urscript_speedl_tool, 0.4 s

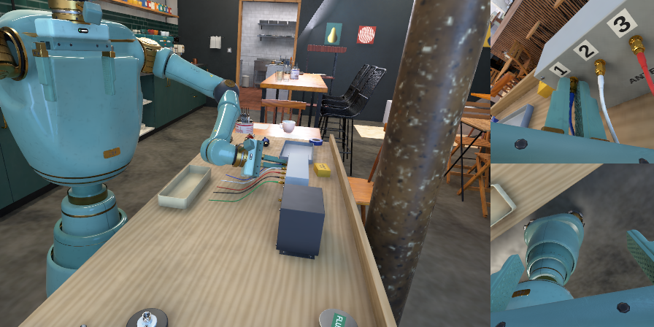R -304 94 598, 0 100 0, -50 0 -87, 110. L 131 334 902, 97 20 15, -9 85 -52, 8. Base. Camera 1255, 2 35 94, 100 -5 0

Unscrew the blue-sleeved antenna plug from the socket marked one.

speedl(in_tool([0.000, 0.000, 0.000, 0.00, 0.00, 0.00]), a=5) # right
rq_move(0) # right
speedl(in_tool([-0.003, -0.001, 0.002, -0.65, 0.00, -1.55]), a=5) # left
rq_move(244) # left
set_base([0.000, 0.000, 0.000])
